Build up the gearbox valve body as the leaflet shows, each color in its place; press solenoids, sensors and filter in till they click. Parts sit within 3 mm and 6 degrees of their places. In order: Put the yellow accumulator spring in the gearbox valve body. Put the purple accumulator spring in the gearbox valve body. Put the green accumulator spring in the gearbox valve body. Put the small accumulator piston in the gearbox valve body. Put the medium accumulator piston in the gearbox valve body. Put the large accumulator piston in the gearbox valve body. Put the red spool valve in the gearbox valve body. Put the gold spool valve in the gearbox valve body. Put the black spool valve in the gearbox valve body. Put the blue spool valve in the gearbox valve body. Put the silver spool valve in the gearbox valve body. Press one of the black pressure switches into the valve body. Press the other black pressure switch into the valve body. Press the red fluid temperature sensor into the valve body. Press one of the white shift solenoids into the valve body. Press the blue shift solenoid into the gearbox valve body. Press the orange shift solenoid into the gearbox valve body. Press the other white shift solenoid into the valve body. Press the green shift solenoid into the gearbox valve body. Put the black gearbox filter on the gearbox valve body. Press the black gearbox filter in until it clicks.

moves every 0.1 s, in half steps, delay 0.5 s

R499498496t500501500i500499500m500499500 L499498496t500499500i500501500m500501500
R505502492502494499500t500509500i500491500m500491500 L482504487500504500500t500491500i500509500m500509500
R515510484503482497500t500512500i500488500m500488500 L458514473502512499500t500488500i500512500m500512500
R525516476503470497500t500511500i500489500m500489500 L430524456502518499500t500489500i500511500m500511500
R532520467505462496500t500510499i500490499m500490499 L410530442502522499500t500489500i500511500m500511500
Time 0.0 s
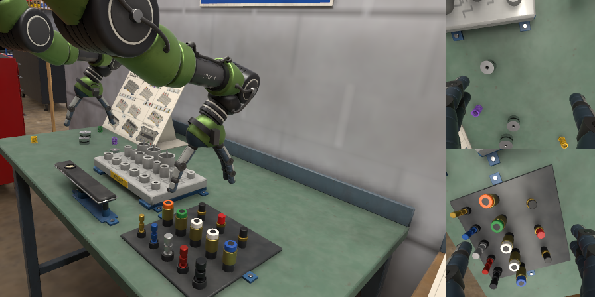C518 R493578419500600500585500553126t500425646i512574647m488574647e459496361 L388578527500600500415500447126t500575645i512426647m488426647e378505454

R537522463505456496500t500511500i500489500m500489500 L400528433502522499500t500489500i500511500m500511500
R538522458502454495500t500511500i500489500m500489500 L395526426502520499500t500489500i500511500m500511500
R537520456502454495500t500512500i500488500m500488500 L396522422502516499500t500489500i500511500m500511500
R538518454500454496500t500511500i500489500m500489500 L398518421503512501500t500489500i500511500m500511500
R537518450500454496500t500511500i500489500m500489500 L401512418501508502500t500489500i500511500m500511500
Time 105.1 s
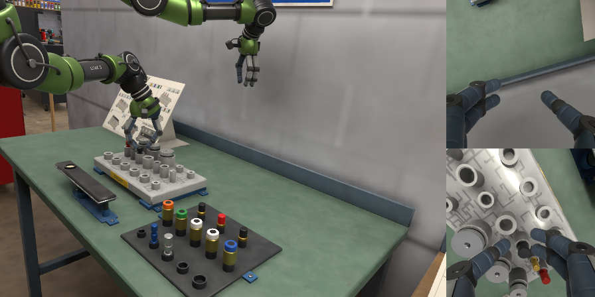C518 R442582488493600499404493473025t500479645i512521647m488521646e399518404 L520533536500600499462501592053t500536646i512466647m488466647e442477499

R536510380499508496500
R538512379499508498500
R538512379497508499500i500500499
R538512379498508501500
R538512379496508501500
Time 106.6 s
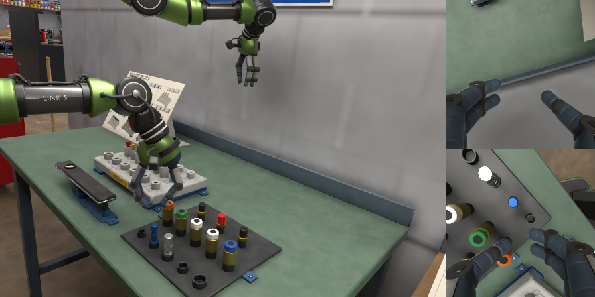C518 R468589410493600497401493489022t500480646i512519646m488520647e380524367 L520532536500600500462500592053t500536646i512466647m488466647e442477499

hold
hold
hold
hold
hold
hold
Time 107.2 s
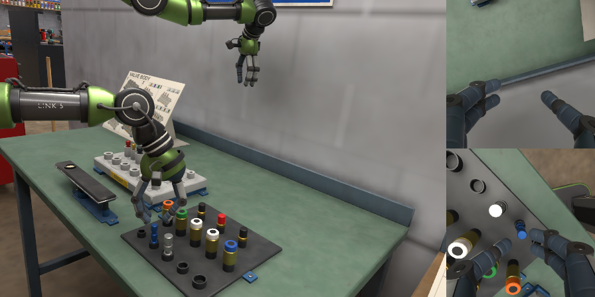C518 R470592401492600495401492491022t500480646i512519646m488520647e378524368 L520532536500600500462500592053t500536646i512466647m488466647e442477499

R498510501498502501500
R496520501
R498526501499502503500
R497524499
hold
R497506499
hold
Rt500504500i500496500m500495500
R497500499t500505500m500494500
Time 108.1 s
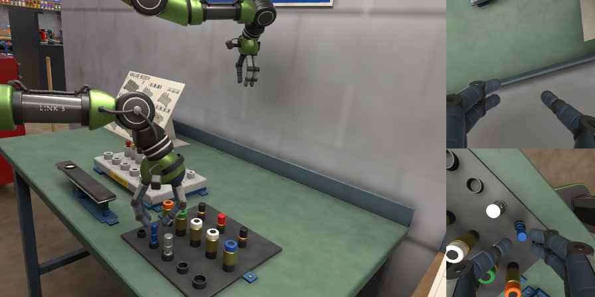C518 R470595402492599494401491492022t500480646i512519646m488520647e379524368 L520532536500600500462500592053t500536646i512466647m488466647e442477499

Rt500505500m500494500
Rt500505500i500496500m500494500
Rt500505500i500496501m500494500
Rt500505500i500496500m500494499
Rt500505500i500498500m500494500
Rt500501499m500497499
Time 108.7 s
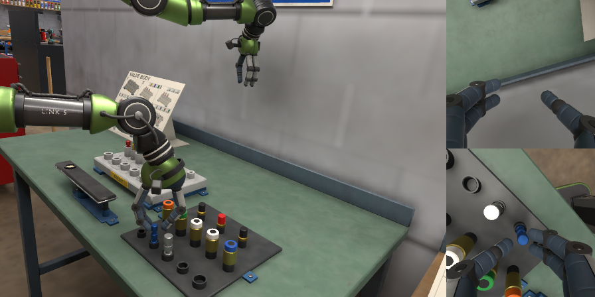C518 R470597402491599495401491492017t500482646i512517646m488517647e380524369 L520532536500600500462500592053t500536646i512466647m488466647e442477499

Rt500504498i500495498m500497499
Rt500508496i500491496m500496497
R498496501t500511495i500489496m500494497
R498480501
R498464505t500508496i500489496
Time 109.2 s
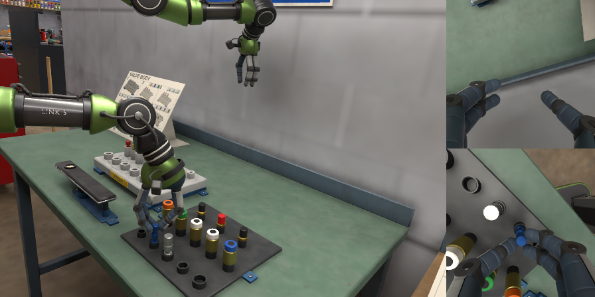C518 R470597402491599495401491492006t500488646i512514647m488508647e380524369 L520532536500600500462500592053t500536646i512466647m488466647e442477499

R491456527501500497500
R483456558502500495500i500488496
R475460588502500495500t500507497
R473462610504500494500
R472464624
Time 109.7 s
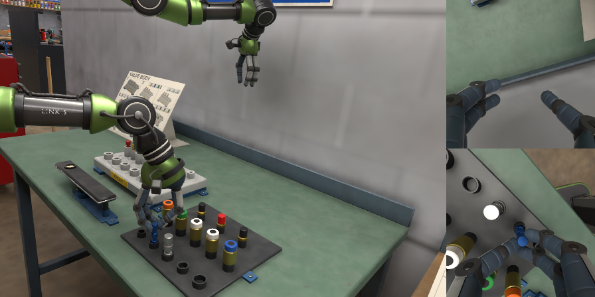C518 R470596402491599495401491492000t500491644i512514647m488502644e379524369 L520532536500600500462500592053t500536646i512466647m488466647e442477499

R473466628503500497500
R476468631
R476470631504500499500
R478470630502500499500
R479472632501500502500
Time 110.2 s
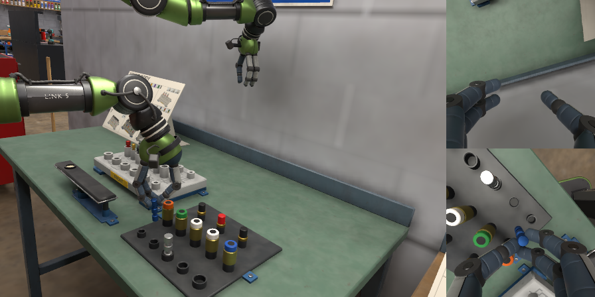C518 R467587415494600496401494492000t500491644i512514647m488502644e381524368 L520532536500600500462500592053t500536646i512466647m488466647e442477499

R481472633
R483476632500500504500
R484480628498500505500
R485486619498500507500t500506498i500487495
R487498597498500505500
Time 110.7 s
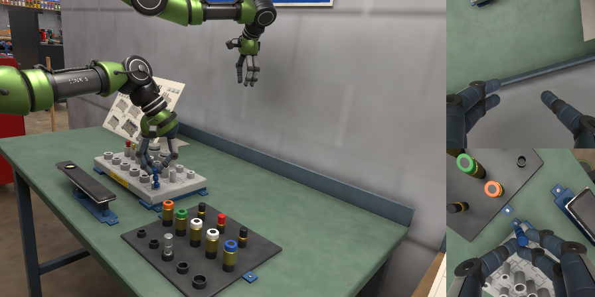C518 R462581443496600497400496492000t500491644i512514647m488502644e391524377 L520532536500600500462500592053t500536646i512466647m488466647e442477499

R490508570500500504500
R492508537
hold
hold
hold
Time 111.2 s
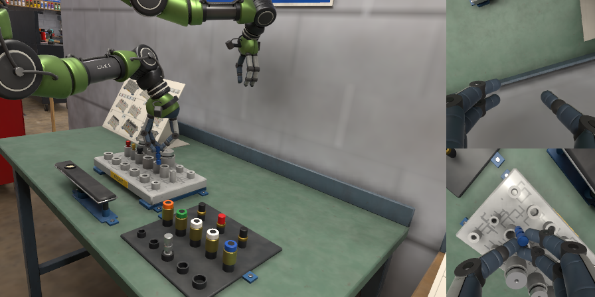C518 R458576472493600495401493492000t500491644i512514647m488502644e401520397 L520533536500600500462500592053t500536646i512466647m488466647e442477499

hold
hold
hold
hold
hold
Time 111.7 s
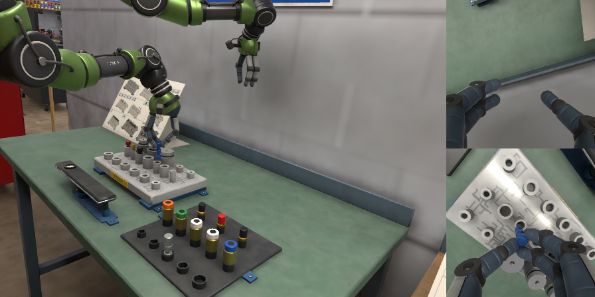C518 R457577481491599495401491492000t500490645i512514647m488501644e404517405 L520532536500600500462500592053t500536646i512466647m488466647e442477499

hold
R497502497496500501500
R494504496491500505500
R494506496491500505500
hold
R497506497
R499508496
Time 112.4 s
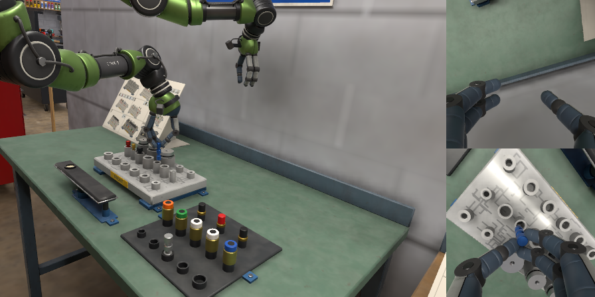C518 R457578481491600495401491492000t500490645i512514647m488501644e404517405 L520532536500600500462500592053t500536646i512466647m488466647e442477499

R499512496
R499512496
R497512497500500500500
R497512499i500487494
R497512499
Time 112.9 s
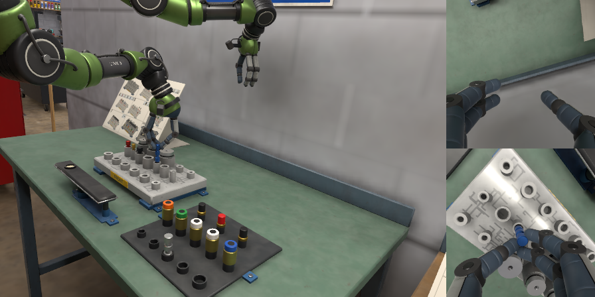C518 R457579481489599491401488492000t500490645i512514647m488501644e405516407 L520533536500600500462500592053t500536646i512466647m488466647e442477499

R499512498
R499512496
R499514496
R499514496
R499514496
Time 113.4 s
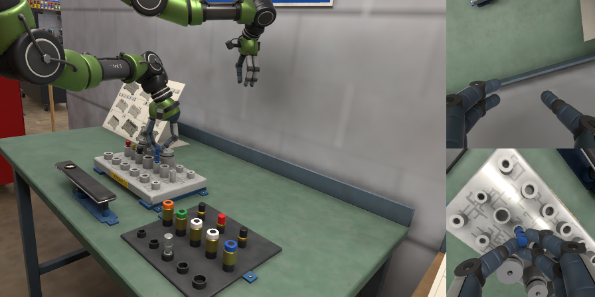C518 R456582480489599490401488492000t500490645i512513647m488501644e405515408 L520533536500600500462500592053t500536646i512466647m488466647e442477499

R499512496
R499512496
R497512497
R497510497
hold
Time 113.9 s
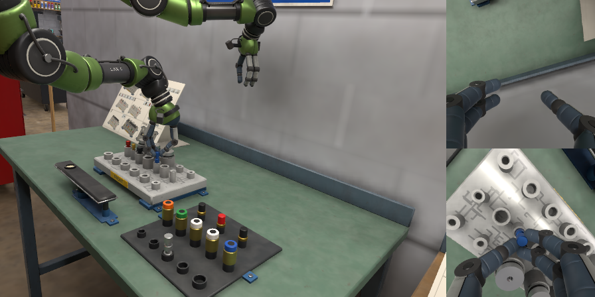C518 R457585480489599490401488492000t500490645i512513647m488501644e406515408 L520532536500600500462500592053t500536646i512466647m488466647e442477499

hold
hold
Rt500503499i500493498
Rt500501500i500500501m500499500
Rt500498500i500502500m500502500
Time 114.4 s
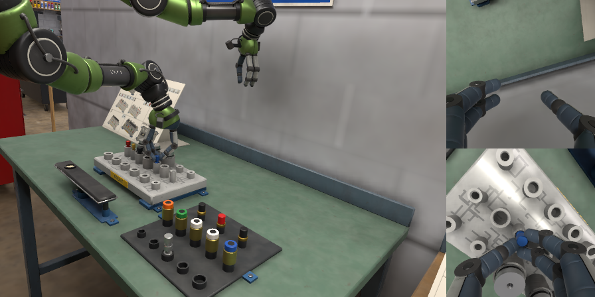C518 R456588480489599490401488492000t500490645i512513647m488501644e406515408 L520533536500600500462500592053t500536646i512466647m488466647e442477499

Rt500497500i500503499m500503500
Rt500496500i500503499m500505500
Rt500492500i500507499m500512501
R499498498i500504500m500513502
Ri500501500m500512502
Ri500499500m500507502
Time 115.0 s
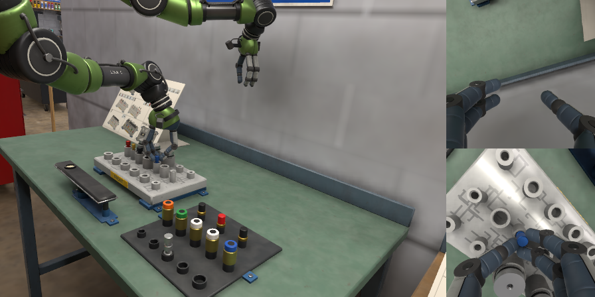C518 R456588480489599490401488492002t500489645i512515647m488502644e406515408 L520533536500600500462500592053t500536646i512466647m488466647e442477499

Rm500504501
R499488498m500502501
R499470496
R502460478
R507460450503502497500m500501500
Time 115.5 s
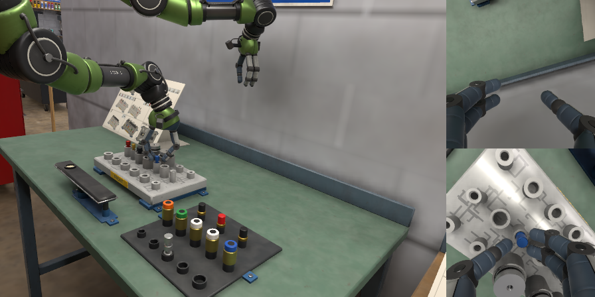C518 R456588480489599490401488492020t500480645i512520646m488516645e406515408 L520532536500600500462500592053t500536646i512466647m488466647e442477499

R514472418504504494500t500498500i500501500m500502500
R519484392507506491500
R524496376507506491500
R527504368505506492500i500501500
R530508369506506493500
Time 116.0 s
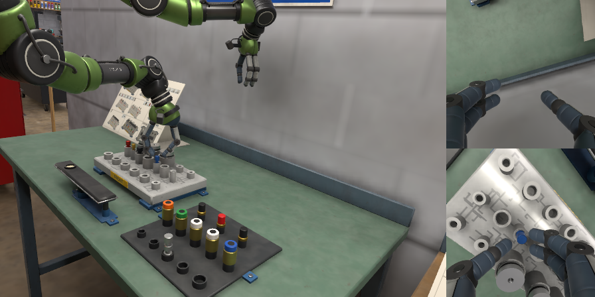C518 R457584479489599491401488492021t500480645i512519646m488518646e405516407 L520533536500600499462501592053t500536646i512466647m488466647e442477499

R531512371504506494500
R531514373502506495500
R531516373501506497500
R531516373501506497500
R533516372502506499500
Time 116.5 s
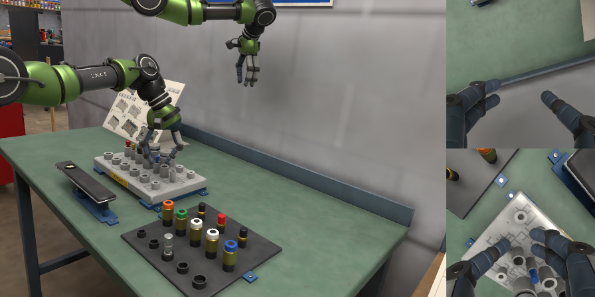C518 R462582455494600496400494496025t500478645i512520646m488520647e398522388 L520532536500600500462500592053t500536646i512466647m488466647e442477499

R533516372500506500500
R533516372500506500500
R532518375501506502500
R529520378501506502500
R525520390501506502500
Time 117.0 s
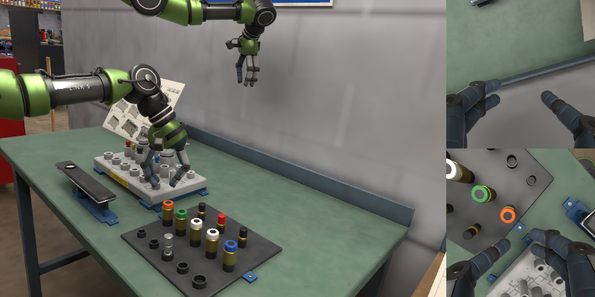C518 R470585428496600499400496500025t500478645i512521646m488520647e389524373 L520532536500600500462500592053t500536646i512466647m488466647e442477499

R518520412
R512518440
R505510468
hold
hold
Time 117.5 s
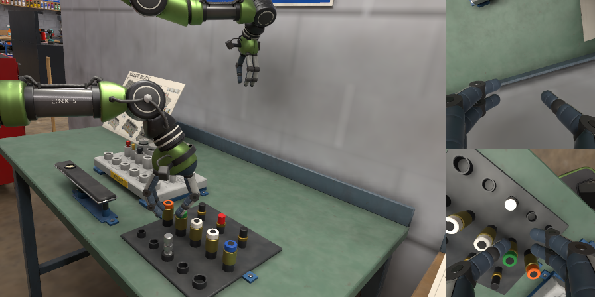C518 R477589401494600501400494505025t500478645i512521646m488520647e382524370 L520532536500600500462500592053t500536646i512466647m488466647e442477499

hold
hold
hold
hold
R498498501
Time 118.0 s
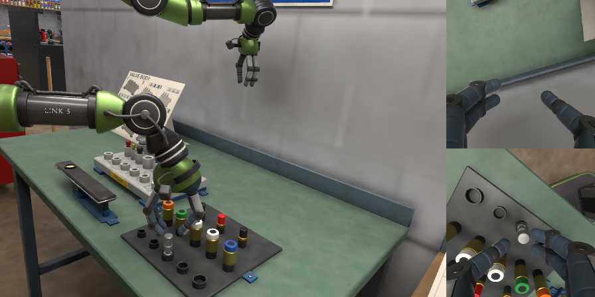C518 R480592390494600501400494506025t500478645i512521646m488520647e382524371 L520532536500600500462500592053t500536646i512466647m488466647e442477499

hold
hold
R496510501500502500500
R494518502
R494524502
R498522501
R497516499
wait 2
Rt500503500i500496500m500496500
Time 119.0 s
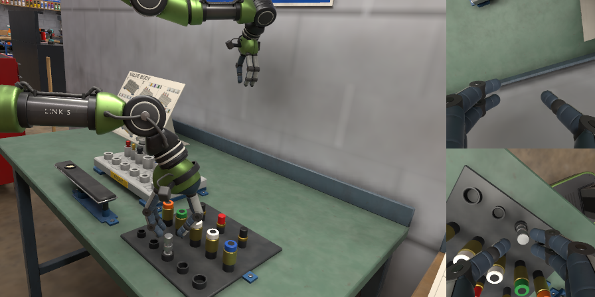C518 R479593391494600500400494507025t500478645i512521646m488520647e382524371 L520532536500600500462500592053t500536646i512466647m488466647e442477499

Rt500504500i500495500m500495500
hold
Rt500504500i500495500m500495500
Rt500504500i500495500m500495500
Ri500495500m500495500
Rt500504500i500495500m500495500
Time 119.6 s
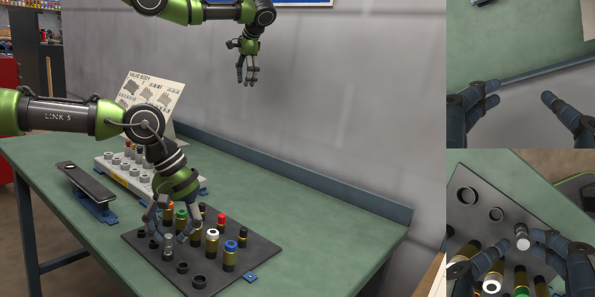C518 R479597391494600500400494507024t500479645i512520646m488520647e382524371 L520532536500600500462500592053t500536646i512466647m488466647e442477499

Rt500499500i500499500m500495500
Rt500502499i500498499m500498499
Rt500506498i500495498m500496498
Rt500510496i500493497m500495497
Rt500507497i500495498m500496498
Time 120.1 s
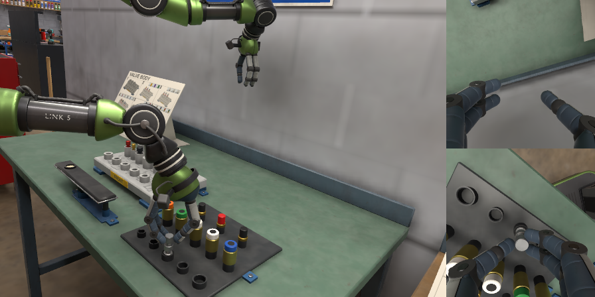C518 R479597391494600500400494507011t500484645i512513647m488513647e382524371 L520532536500600500462500592053t500536646i512466647m488466647e442477499

R498496501t500507498i500494498m500495498
R498478501
R496456508t500507498
R491438533499494498500i500493497
R485430563499490498500m500494498
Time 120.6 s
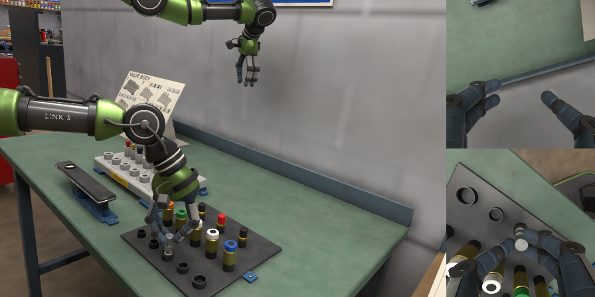C518 R479597391494600500400494507009t500485645i512512647m488511647e382524371 L520532536500600500462500592053t500536646i512466647m488466647e442477499

R477434592499486498500
R474442612501482497500t500508497
R473454623501480497500t500509496i500492497m500493497
R474462629501480497500
R473470632501480497500
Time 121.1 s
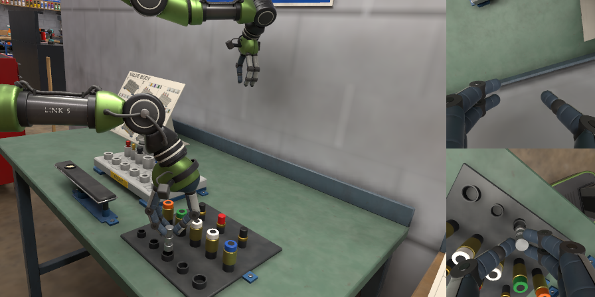C518 R479591393494600500400494506008t500486645i512512647m488511646e381524370 L520532536500600500462500592053t500536646i512466647m488466647e442477499

R473476634502480499500
R473482634501480502500
R473486634501482502500
R474490636501482502500
R475494633501482502500
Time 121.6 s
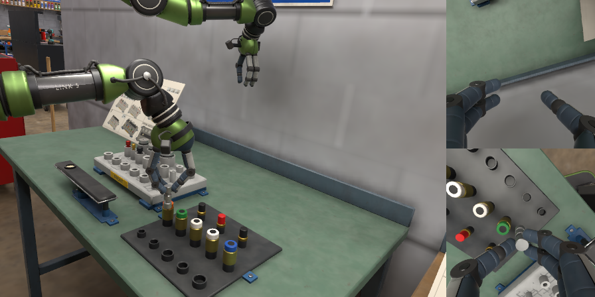C518 R474579416497600499400497493007t500486645i512511646m488510646e384524370 L520532536500600500462500592053t500536646i512466647m488466647e442477499

R477498632501480504500
R478504624502482506500
R480510601501486504500
R485512574501490504500
R490510542
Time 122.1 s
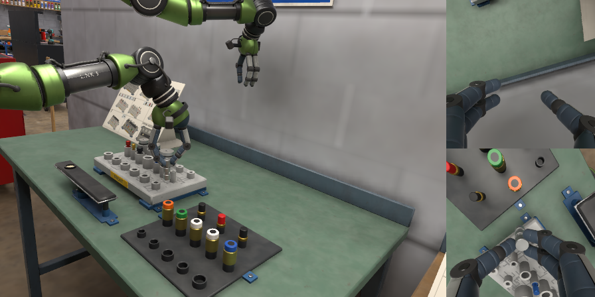C518 R469575446497600498402497479007t500486645i512511646m488510646e394524379 L520532536500600500462500592053t500536646i512466647m488466647e442477499

hold
hold
hold
hold
hold
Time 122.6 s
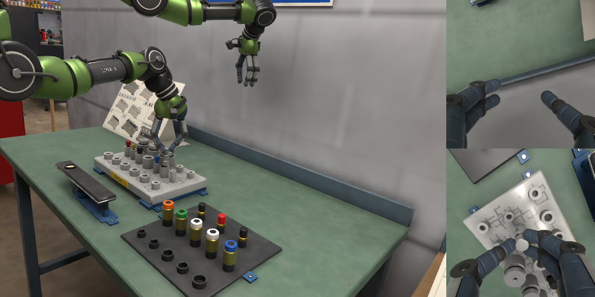C518 R464577470495600497406494468007t500486645i512511646m488510646e402521394 L520533536500600500462500592053t500536646i512466647m488466647e442477499

hold
hold
hold
R499498496
hold
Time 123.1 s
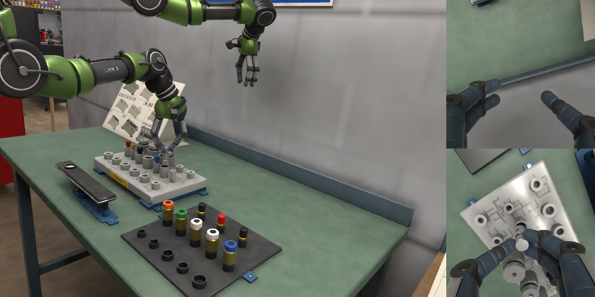C518 R464578473494600498406493467007t500486645i512511646m488510646e403520396 L520532536500600500462500592053t500536646i512466647m488466647e442477499

hold
R499500496
R494500496499498498500
R493502494
R494504496
R497506497
R497508497
R497510497
R497512497
R497514499
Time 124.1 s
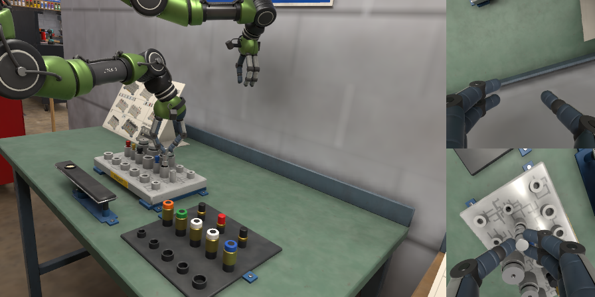C518 R463578472495600497406494466007t500486645i512511646m488510646e402520395 L520533536500600500462500592053t500536646i512466647m488466647e442477499

R499514498
R499512498
R499512498
R499512496
R499512496
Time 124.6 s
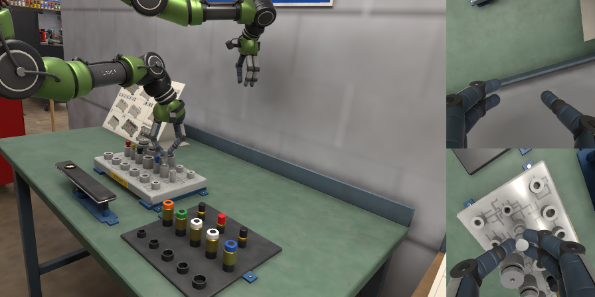C518 R463580472495600497406494466007t500486645i512511646m488510646e402520395 L520533536500600500462500592053t500536646i512466647m488466647e442477499

R499512496
R497514499
R497514499
R497512499
R499512498
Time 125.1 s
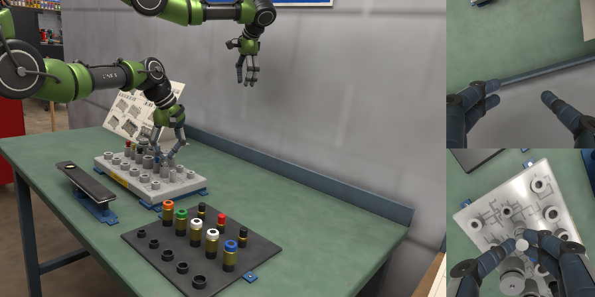C518 R463584472495600497406494466007t500486645i512511646m488510646e402520395 L520532536500600500462500592053t500536646i512466647m488466647e442477499

R499510498
hold
hold
Rt500508497i500491496
hold
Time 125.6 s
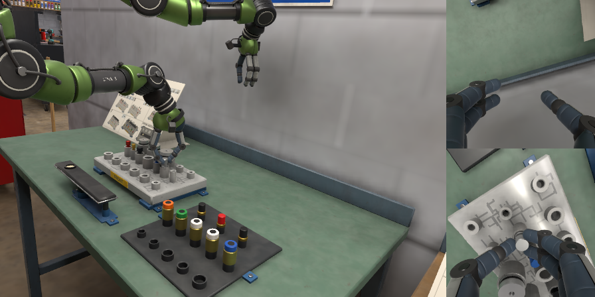C518 R463587472495600497406494466007t500486644i512511646m488510646e402520395 L520533536500600500462500592053t500536646i512466647m488466647e442477499

hold
Rt500504499i500495499m500496499
Rt500500499i500500501m500500501
Rt500498500i500502500m500502500
Rt500497500i500503500m500503500
Rt500496500i500504499m500504499
Rt500494501i500507500m500508500
Rt500496501m500508500
Rm500505500
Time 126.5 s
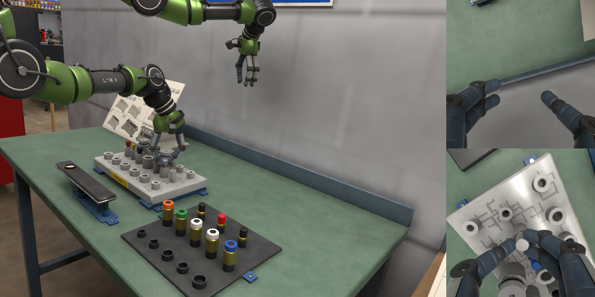C518 R463588472495600497406494466008t500486645i512512647m488511647e402520396 L520532536500600500462500592053t500536646i512466647m488466647e442477499

Rt500499500
Rt500499500
R499490496
R499472496
R507462485502502499500
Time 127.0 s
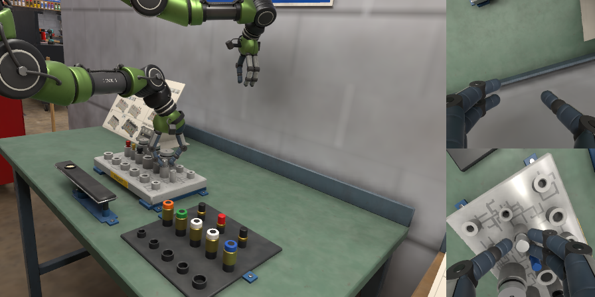C518 R463588472495600497406494466021t500480645i512519647m488518646e402520396 L520532536500600500462500592053t500536646i512466647m488466647e442477499

R519464465
R534478438501504497500t500499500i500501500m500501500
R550492417502506495500
R562508404502506495500
R569520399500506496500
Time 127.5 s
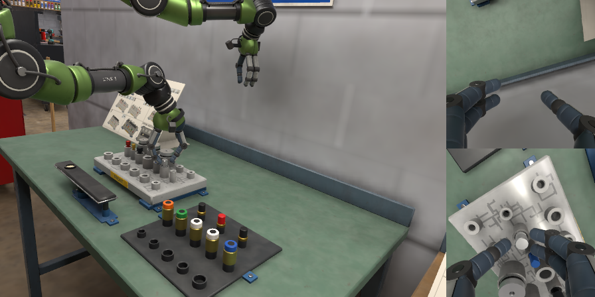C518 R463585472495600497406494466024t500479645i512520647m488520646e402520395 L520533536500600500462500592053t500536646i512466647m488466647e442477499

R572528402499506498500
R573534404500508500500
R573534409500508500500
R569534410499508503500
R560532422
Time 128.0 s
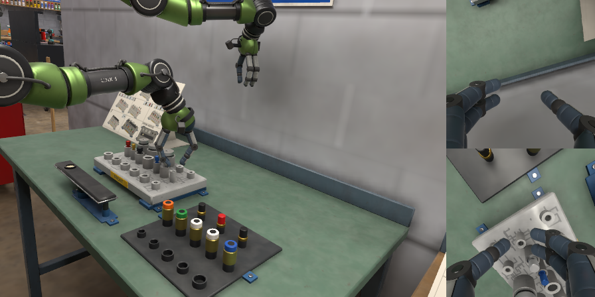C518 R473583457497600499405497469026t500478645i512521647m488521646e401522388 L520532536500600500462500592053t500536646i512466647m488466647e442477499

R545530438499504503500
R527524458
hold
R503504490
hold
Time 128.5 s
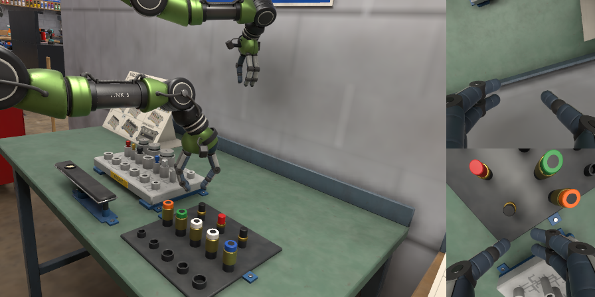C518 R489590438496600499403496474026t500478645i512521647m488521646e403522384 L520532536500600500462500592053t500536646i512466647m488466647e442477499

hold
R498510501
R498520501
R498526501
R498524501
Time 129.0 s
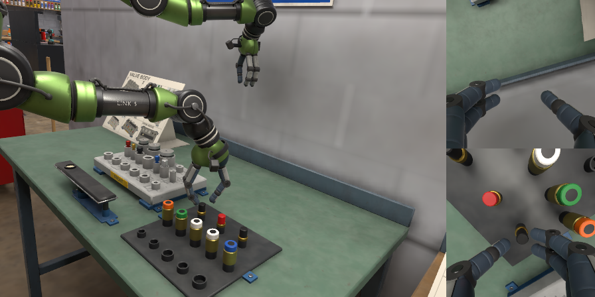C518 R494594431495600499403495475026t500478645i512521647m488521646e406522383 L520532536500600500462500592053t500536646i512466647m488466647e442477499

R498516501
hold
hold
Rt500504500i500495500m500496500
Rt500505500
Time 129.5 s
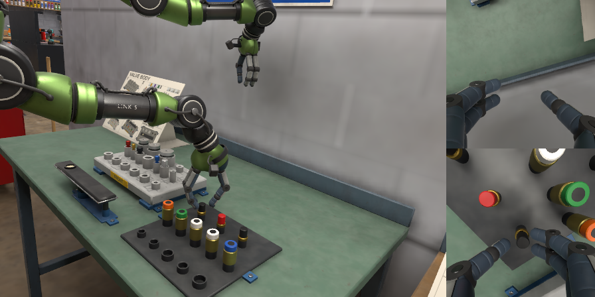C518 R494597431495600499403495476026t500478645i512521647m488521646e407521384 L520532536500600500462500592053t500536646i512466647m488466647e442477499

Ri500495500m500496500
Rt500505500i500494500m500496500
Rt500505500i500494500m500496500
Rt500505500i500494500m500496500
Rt500505500i500494499m500496500
Rt500499500i500499499m500496500
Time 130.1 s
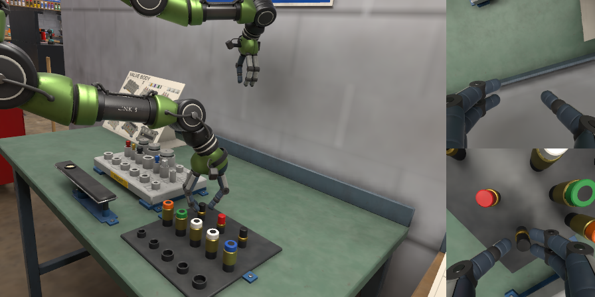C518 R494599431495600499403495475021t500480645i512518647m488519646e408521384 L520532536500600500462500592053t500536646i512466647m488466647e442477499

Rt500501500i500498499m500499500
Rt500509496i500492497m500495498
Rt500517492i500487495m500490496
Ri500487495
R497496499i500487495m500490496
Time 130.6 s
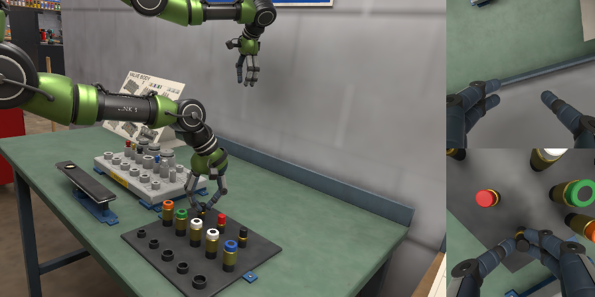C518 R494599431495600499403495475010t500486646i512513647m488514646e407521384 L520532536500600500462500592053t500536646i512466647m488466647e442477499

R497480499t500513495
R498464501
R494454513499502498500
R487456528
R476460556499500498500
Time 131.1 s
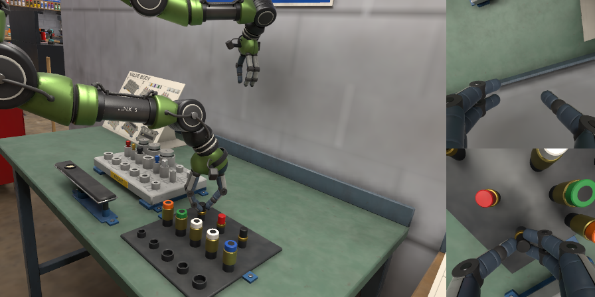C518 R494599431495600499403495475007t500488644i512512647m488512646e407521384 L520532536500600500462500592053t500536646i512466647m488466647e442477499

R466464581500500496500
R459468601
R455472609501500497500
R454474611
R456476610
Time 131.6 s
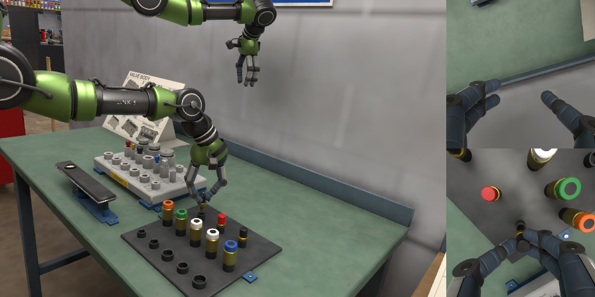C518 R493593433496600499403495476007t500488645i512512647m488512646e406522384 L520532536500600500462500592053t500536646i512466647m488466647e442477499

R456478610
R456480610501500502500t500513494m500489495
R458484605
R460490598500500504500
R469502576
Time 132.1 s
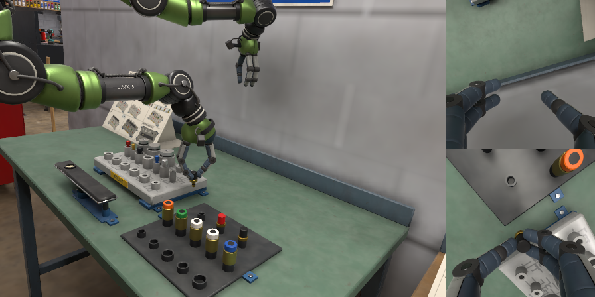C518 R485586454498600499403498476007t500488645i512512647m488512646e407520391 L520532536500600500462500592053t500536646i512466647m488466647e442477499

R477510553
R486510526501500502500t500515493i500485494m500488495
Rt500513495i500487495m500489496
hold
hold
